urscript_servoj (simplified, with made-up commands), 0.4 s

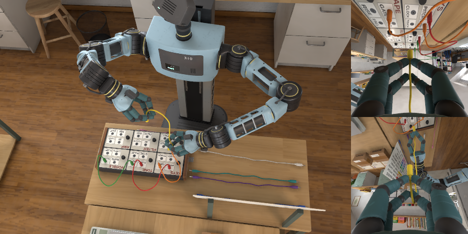R joints 124 18 -79 52 132 -92 -124, 504 2 456, 6 66 -75, -100 8 0, 1, tips 19 -7 132, 19 10 132, -19 6 130, -19 -6 130. L joints 103 58 -103 110 -38 38 36, 483 49 192, 14 -87 -48, 99 16 -1, 1, tips 18 9 131, 19 -8 131, -19 -7 131, -19 4 131. Torso joints 647. Base. Camera 965 296 1383, -45 -19 -87, -26 96 -8
right: servoj([2.1579, 0.3057, -1.3743, 0.9092, 2.3043, -1.6019, -2.1576])
right: rq_move(252)
right: set_thumb([0.019, -0.007, 0.132])
right: set_index([0.019, 0.010, 0.132])
right: set_middle([-0.019, 0.006, 0.130])
right: set_ring([-0.019, -0.006, 0.130])
left: servoj([1.7988, 1.0170, -1.7931, 1.9158, -0.6688, 0.6669, 0.6209])
left: rq_move(252)
left: set_thumb([0.018, 0.009, 0.131])
left: set_index([0.019, -0.008, 0.131])
left: set_middle([-0.019, -0.007, 0.131])
left: set_ring([-0.019, 0.004, 0.131])
set_torso([0.647])
set_base([0.000, 0.000, 0.0000])

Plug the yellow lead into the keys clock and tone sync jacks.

right: servoj([2.0552, 0.6643, -1.5086, 1.5106, 2.1969, -1.2487, -1.9190])
right: rq_move(254)
right: set_thumb([0.019, 0.002, 0.127])
right: set_index([0.019, -0.005, 0.125])
right: set_middle([-0.019, -0.005, 0.125])
right: set_ring([-0.019, 0.006, 0.125])
left: servoj([2.0948, 0.8687, -2.0476, 1.9585, -0.9291, 0.6005, 1.1292])
left: rq_move(255)
left: set_thumb([0.018, 0.001, 0.127])
left: set_index([0.019, 0.006, 0.124])
left: set_middle([-0.019, 0.007, 0.125])
left: set_ring([-0.019, -0.010, 0.124])
